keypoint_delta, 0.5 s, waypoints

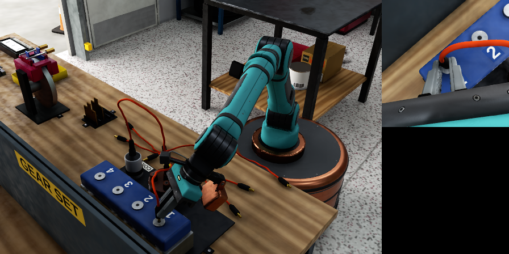R -79 776 728, -61 77 -18, -29 0 96, 14. Camera 929, 0 58 82, 100 1 0

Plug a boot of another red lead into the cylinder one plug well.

R489513524521499474518499442
